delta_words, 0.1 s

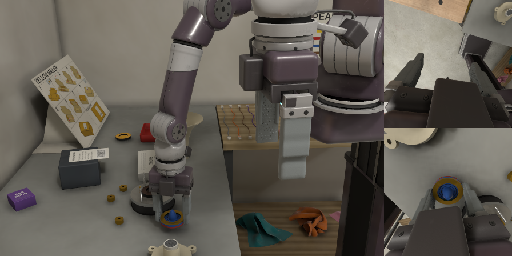R -61 543 839, -1 100 0, -98 0 19, 57. L 98 204 455, 1 100 0, -9 0 100, 94. Base. Camera 1399, -1 36 93, 100 3 0

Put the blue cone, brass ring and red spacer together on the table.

R down 21 tipaway 0 close 8 L right 0 B500500500
